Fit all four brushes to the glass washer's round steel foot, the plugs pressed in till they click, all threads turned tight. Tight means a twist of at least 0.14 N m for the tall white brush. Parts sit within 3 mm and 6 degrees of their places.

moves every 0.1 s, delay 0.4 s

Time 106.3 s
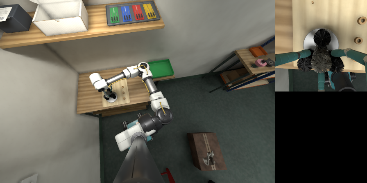C569 R425725333500600500598500482052t500467699i528516699m472517699e513657356

hold
hold
hold
Rt500503500i498499500m502498500
Rt500508500i494496500m507496500
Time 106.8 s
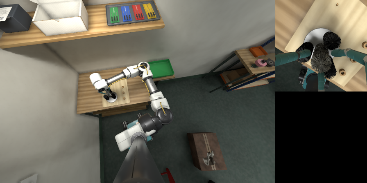C569 R425725333500600500596500527052t500467699i528516699m472517699e513656357

Rt500502500i500500501m501499500
Rt500510497i487493497m513492496
Rt500502500i498499500m502499500
Rt500498501i501501501m498501501
Rt500513497i483490495m518490495
Rt500530489i463479484m537479484
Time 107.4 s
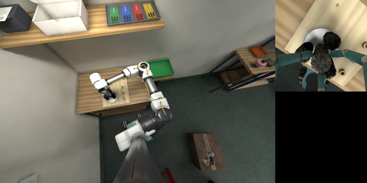C569 R425725333500600500596500527043t500472699i525514699m476514699e513656357

R499499499501502500500t500540483i451472473m549472474
R500499499501515500500t500538484i453472474m547473474
R500499499501532500500t500536485
R500499499500550500500m546472475
R500498499500563500500m546472475
R500498499500571500500e501501500
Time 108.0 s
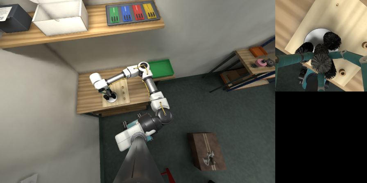C569 R425725333500600500596500526034t500477698i520512699m479512699e513656357

R500498498500575500500t500537485i453472473m547472474
R500498498500576500500
R500498498500576500500
R500498498500576500500e500502500
R500498498501577500500
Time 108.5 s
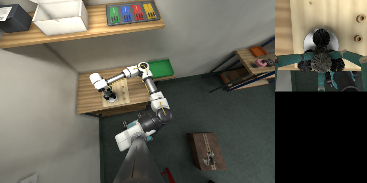C569 R425725333500600500591500458034t500477698i520512699m480512698e513657356

R500498498501577500500
R499498498501577500500
R499498499500576500500e500502500
R499498499500576500500
R499498499500577500500
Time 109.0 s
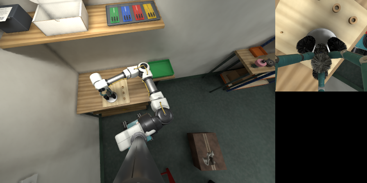C569 R425725333500600500513500401034t500477698i520512699m480512698e514658356

R499498499500577500500t500536485i452473473
R499498499500577500500e500502500
R499498499500576500500
R499498499500576500500
R499498499500577500500
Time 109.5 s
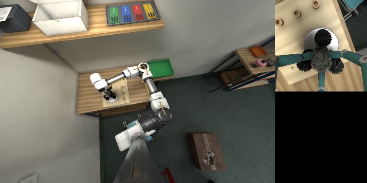C569 R425725333500600500423500436034t500477698i521512699m480513698e513659356

R499498499500577499500
R499498499500577499500i451474473m546471474e499503499
R499498499500577499500
R499498499500576500500
R500498499500576500500
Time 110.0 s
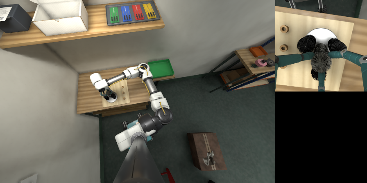C569 R425725333500600500405500531034t500477698i520511699m480512698e513660356

R500498499500576500500e501503500
R500498499500577500500
R500498499500576500500
R500498499500570500500
R500498499500561500500t500528490i462479482m537478483
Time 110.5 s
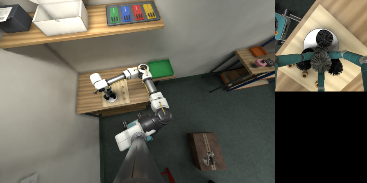C569 R425726333500600500475500597034t500477698i520512699m480512698e513663356

R500497499500542500500t500510497i486493496m513492496
R500498499500524500500t500499500i501500500m499500500
Rt500499500i501501500m499500500
Rt500499500i501501500m499501500
Rt500499500i501501500m499501500
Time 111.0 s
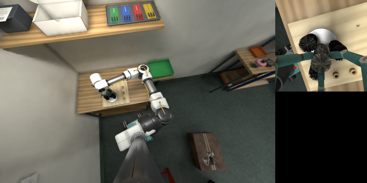C569 R425726333500600500562500578034t500477698i520512699m479512698e513664356

Rt500495500i505503500m496502500
Rt500493501i505503500m495502500
Rt500495501i504502500m496502500
Ri502501500
R499499498500498500500
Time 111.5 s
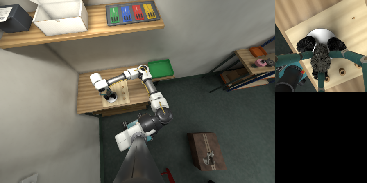C569 R425725334500600500573500569041t500473698i523513699m477514699e513665356

R499499498500485500500e500495501
R499499498500469500500
R500499499500451500500
R500498499500439500500
R500499499500431500500
R499499499501428500500
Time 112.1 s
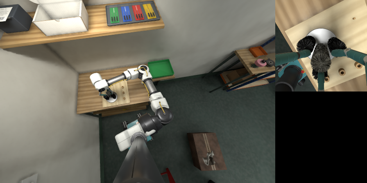C569 R425725333500600500570501571052t500467699i528516699m472516699e513665356

R499499498501426500500e501494501
R499499498501426500500
R500499498500426500500
R500499499500426500500
R500499499500426500500
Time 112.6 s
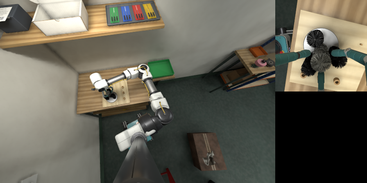C569 R425725333500600500502500600052t500467699i528516699m472516699e513663356

R500499499500425500500e502495501
R500499498500425500500
R499499498500426500500
R499499498500426500500
R499499499501427500500
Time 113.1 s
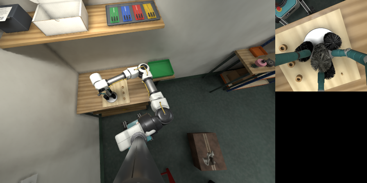C569 R425725333500600500419500558052t500467699i528516699m472516699e513661356

R500499499501432500500
R500499499501441500500e500496500
R500499499500459500500
hold
R500499499500490500500
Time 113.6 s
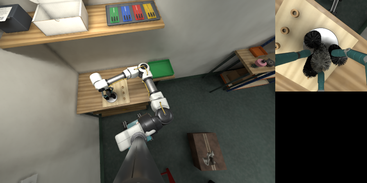C569 R425725333500600500406499465052t500467699i528516699m472516699e513660356

hold
hold
R499499498
hold
hold
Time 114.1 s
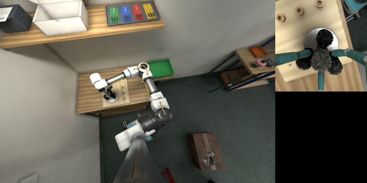C569 R425725334500600500438499422052t500467699i528516699m472516699e513659357

hold
hold
R499499499
hold
hold
R499499498
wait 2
Rt500505500i496497500m504498500
Rt500510500i491495500m509495500
Rt500504499i494497499m506497499
Rt500516495i479488493m520488493
Rt500530489i463478483m536479484
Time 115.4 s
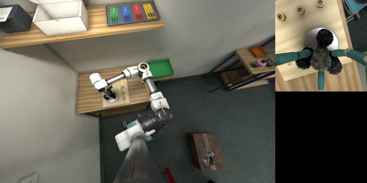C569 R424725333500600500438500421052t500467699i528516699m472516699e513659356

Rt500539485i453472475m546474476
R499499499500508500500
R499498499500522500500t500537485
R499498499500539500500
R500498498500554500500i453473475m543473477
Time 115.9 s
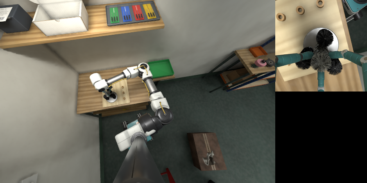C569 R424725333500600500438500421035t500475698i521512698m480511698e513659356

R500498498500563499500e500501500
R500498498500568499500
R499498498500571499500
R499498498501572500500
R499498498501572500500
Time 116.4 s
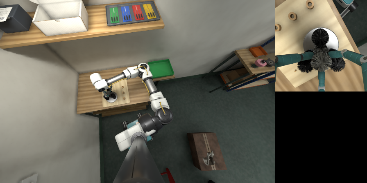C569 R424725333499600500417499444034t500476697i521511698m482512698e513660356

R499498498500571500500e500503500
R499498498500571500500
R499498498500572500500
R499498498500569500500
R498498498500563500500
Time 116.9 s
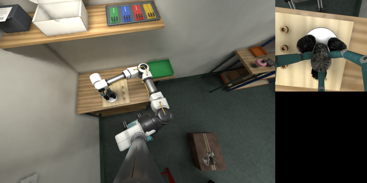C569 R424725333500600500405500532034t500476697i521511698m481512698e513661356

R498498498500552500500e501501500
R498499498500539500500
R498499498500529500500
R498500499500523500500
R498500499500521500500t500536486m543472476
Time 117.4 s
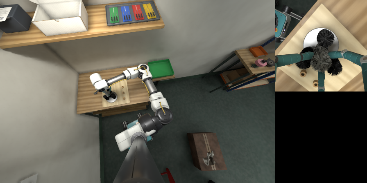C569 R425725333500600500468500595034t500476697i521512698m481512698e513662356

R498500499500520500500
R498500499500520500500
R498500499500520500500
R498500499500518500500
R498500499500514500500i452475474
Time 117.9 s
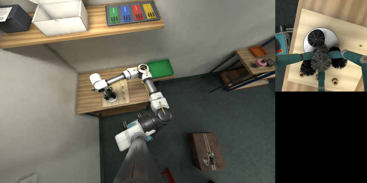C569 R424726333500600500510500599034t500476697i521512698m481512698e512663356

R498500499500511500500
R498500499500508500500m541470476
R498500499500508501500
R499499499500498500500
hold
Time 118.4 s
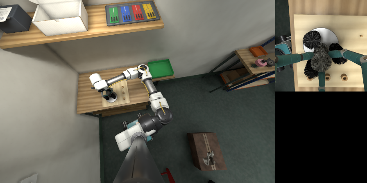C569 R424726333500600500534500594034t500476697i522511698m482513698e512663356

hold
hold
hold
R499499499500500500500t500522493i469484487m526481488
Rt500504499i494497499m505497499
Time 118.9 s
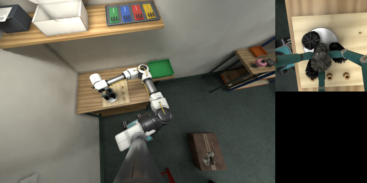C569 R424726333500600501538499592034t500476697i521511698m481512698e512664356

Rt500499500i501500500m499500500
Rt500499500i501501500m499500500
R500498499t500499500
R500493498m501500500
R500487498
R500481499
R500478499t500500502i498499501m497500501
R500480499t500501502i497498501
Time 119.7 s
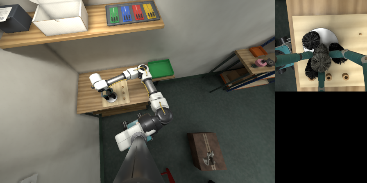C569 R424725333500600500537499593040t500473698i523513699m478514698e512663356

R500484498500496500500t500502501
R500489498500486500500t500505500i496497500
R501492498500474500500t500505500i495497500
R502494498500464500500t500505500i495498500
R504495497500458500500t500505500i495498500
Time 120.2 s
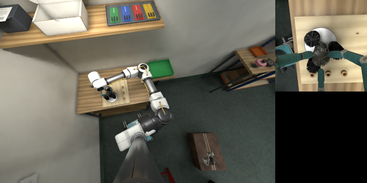C569 R425719333500600500537499593039t500474699i521512700m476514699e512660356

R506496497500456499500t500505500i495497500
R507496496500455499500t500505500i496497500
R508497496500455499500t500505500i496497500e509497503
R509497495500454500500t500505500i495497500e509497503
R510498495500454500500t500505500i495498500
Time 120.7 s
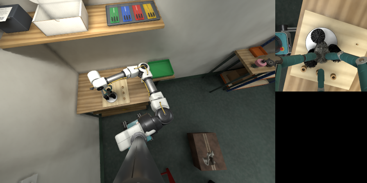C569 R426716333500600500500500600028t500482699i514508700m476514699e513659356

R510499495500454500500t500505500i495497500
R510501495499454500500t500505500i495497500
R511505494499455500500t500505500
R513511493500458500500t500502500i499499499m501500500
R514517493500466500500t500505498i493495497m507497499
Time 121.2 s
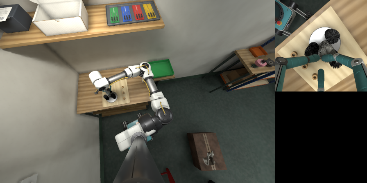C569 R429715332500600501443500582017t500491699i506504700m476514699e515658357

R512522494500477500500t500502499i498498499m501500500
R508522495t500503500m504498500
R504516497t500503500m503498501
hold
Rm504497500
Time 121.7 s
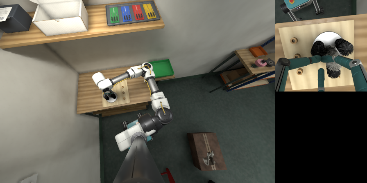C569 R434719330500600500409500540010t500495699i503503700m479512699e519660358

Rm505497499
Rm505497499
Rm504498500
Rm503498500
Rm503498500
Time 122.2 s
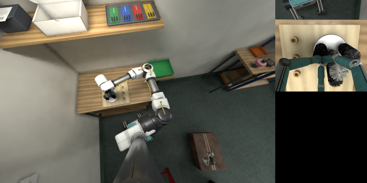C569 R435724329500600500406500534007t500495700i504504700m484509700e521664358

Rm504498500
R500498499
Rm503498500
Rm504498500
R500499499m504498500
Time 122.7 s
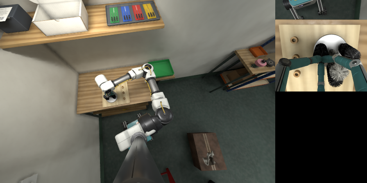C569 R435724329500600500406500534002t500495700i504504700m490506699e521664358

Rm504497500
Rm502499499
Rt500507498i493495497m506497497
R499503499m506497497
R499507498501500499500
R499511498i493494497
R499512498
R500513499
